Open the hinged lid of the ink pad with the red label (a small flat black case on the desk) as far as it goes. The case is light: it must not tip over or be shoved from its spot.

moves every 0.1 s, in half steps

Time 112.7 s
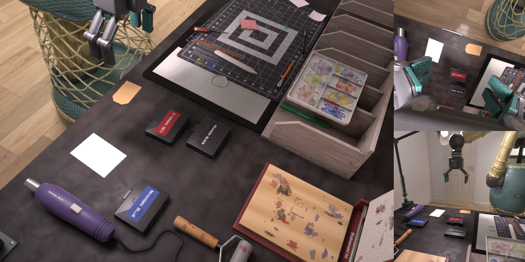C552 R473606387500600500549500587112e465501496

hold
R502502501501502498500
R504506501504506498500
R506512502508514499500
R512520501511520498500
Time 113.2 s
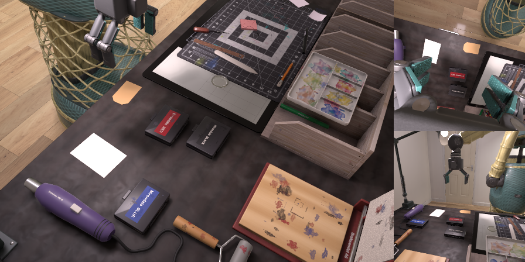C552 R474608387501600504555496583112e466501494

R514524501514526495500
R514526501515530494500
R513528502512532494500e517514470
R516526502512534494500e519514474
R516524502512534494500e515512474
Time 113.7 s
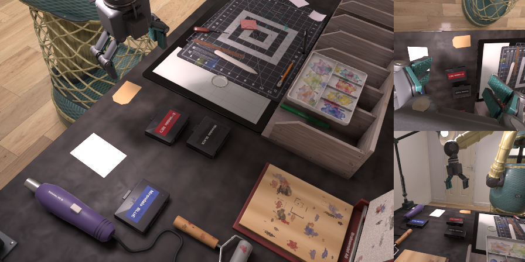C552 R478615387508599514574485565112e470505487

R514526501510532493500e511510476
R514526501509534492500e508510479
R514524501509534492500e508508483
R514522501506534492500
R513522500506534492500
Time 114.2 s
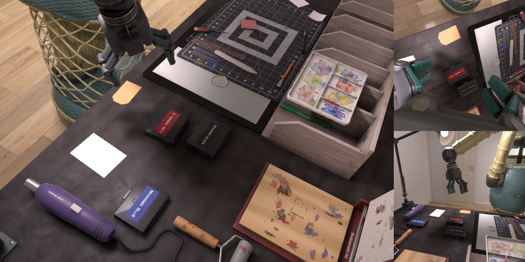C552 R482622387521596518590474534112e473507481

R513522500504534491500
R513522500503534490500
R513522500501534488500e503502500
R511520498500534487500e503502502
R511520498497534488500
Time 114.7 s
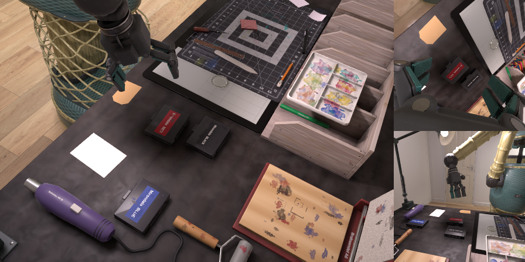C552 R486629387536593510593464503112e473508480

R511520498495532486500
R511518498495530484500
R511518496492530481500e483488500
R508518496490530480500e480488497
R507518498491528478500e473486492
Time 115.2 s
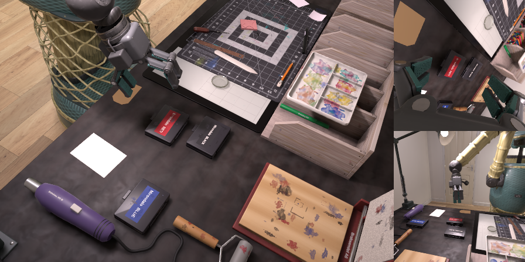C552 R488634386551586492583448480112e470505480

R507518498490524477500e466486485
R506518495486522475500e466488479
R506518495488522473500
R505518496488520473500
R505516496488514473500
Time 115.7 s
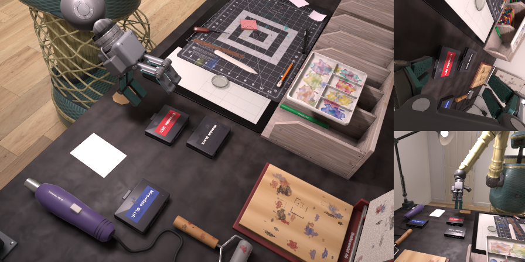C552 R490639385566569472564428472112e462503473

R504514495488510476500
R502512497492508481500
R501508498492506487500
R501502498496504492500
R500502500498502496500
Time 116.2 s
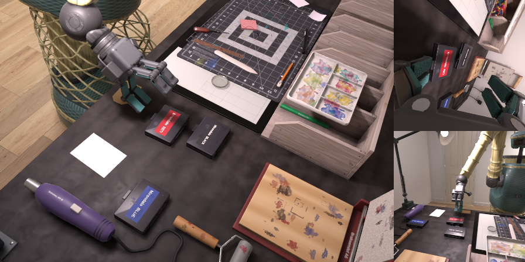C552 R491641384573558463552418474112e462505466

R502500501
R502500501
hold
hold
R501502498
R508516493500498500500
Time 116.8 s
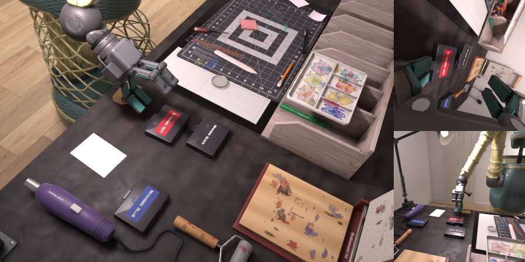C552 R491642384573557463551418474112e462506465

R512530487500496500500
R514534485
R510528493
R508516499
R510510497
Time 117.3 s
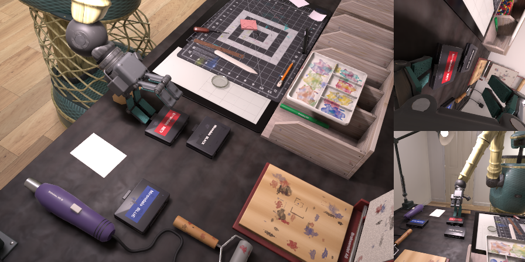C552 R494649381574557465552418475112e467511458

R511506496
R510500497
R508494499
R504488498
R500484500
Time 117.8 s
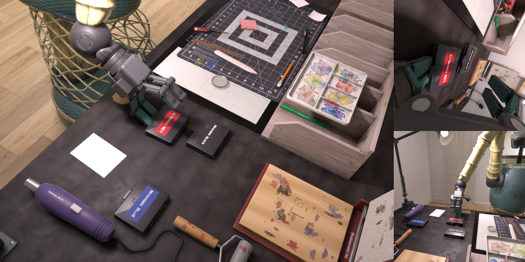C552 R496649380574558465552418475112e467511459

R500480500
R503478500
R504474498
R507472498
R507472498
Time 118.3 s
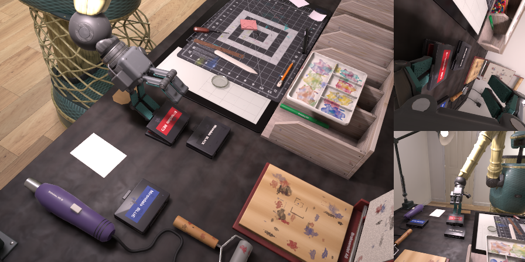C552 R497642380574557465552418475112e464508463

R504490498
R500508500
R499516502
R499514502
hold
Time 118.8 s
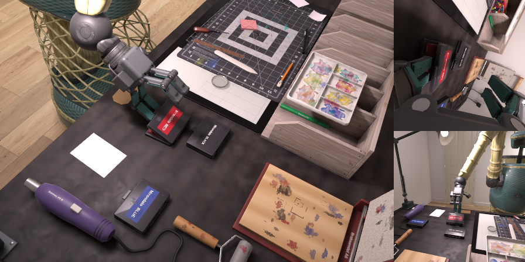C552 R497643379574557465552418475112e464508462

R500504500
hold
hold
R510500497
R518502493
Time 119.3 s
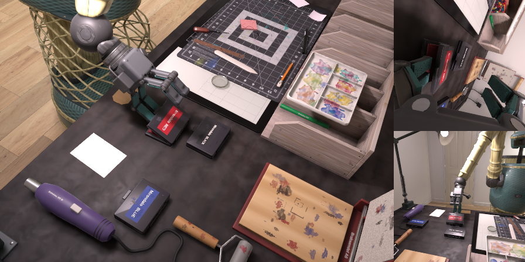C552 R498644379574557465552418475112e465509462

R516494492
R512482494e500494513
R514472495e497490518
R519470492e494490521
R524470488e494492518
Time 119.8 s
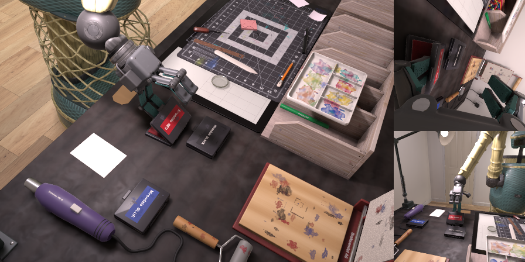C552 R502639377574557465552418475112e465507465

R527470488e495492516
R532472487e500494513
R536478485e506500509
R538486483e509506504
R538494483
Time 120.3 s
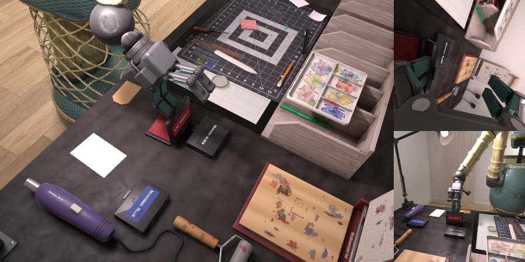C552 R511633373574558465552418475112e466506468

R534500485
R530506487
R523508490
R519508492
R514506495
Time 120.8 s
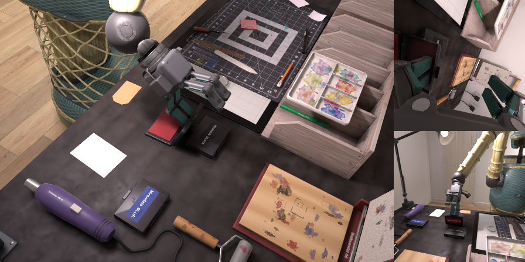C552 R518635369574558465552418475112e469509466

R507504498
R503502500
hold
hold
R495496504501498498500
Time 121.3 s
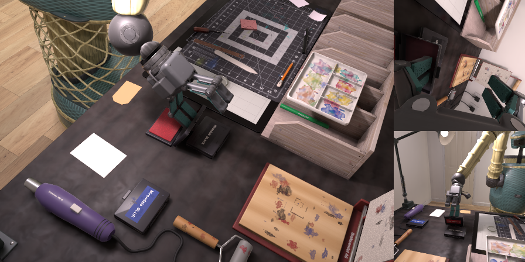C552 R519635369574558465552418475112e470510466

R487490508501496498500
R473480512
R461472518
R449460524
R442450527e453464540
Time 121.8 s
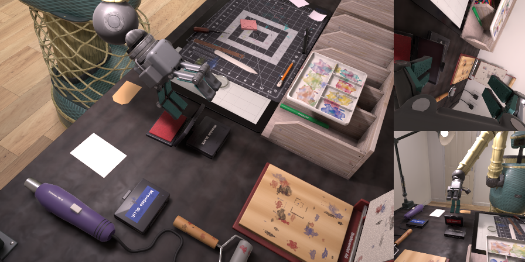C552 R511630373575557466552418476112e462504469

R445446523
R454448521
R469460514e478482539
R484474508e504496531
R495488504e510500517
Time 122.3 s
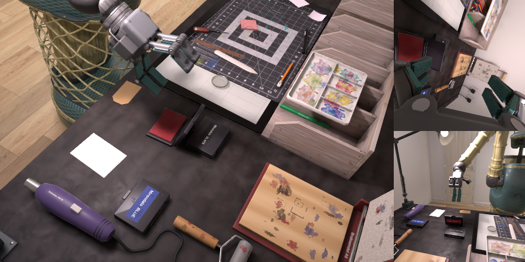C552 R501618377575557466552418476112e454498480

hold
hold
hold
hold
hold
hold
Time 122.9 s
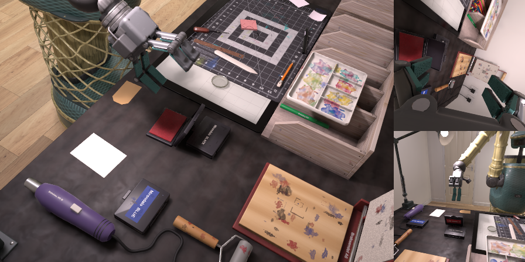C552 R500617377575557466552418476112e455498480

R503498502
hold
hold
hold
hold
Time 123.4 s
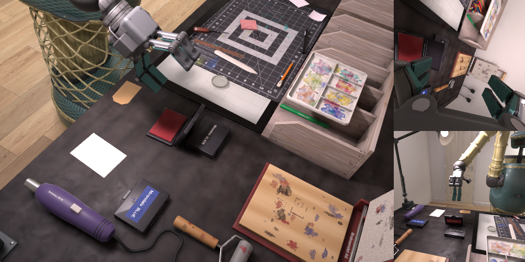C552 R500617378575557466552418476112e455498481

R500500500
hold
hold
hold
hold
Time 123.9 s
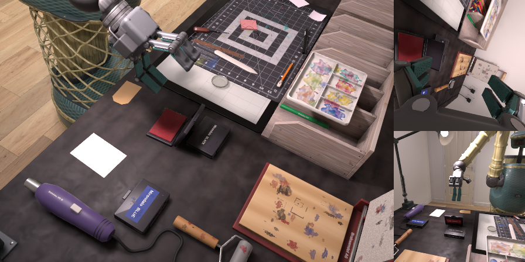C552 R500617378575557466552418476112e455498480

done
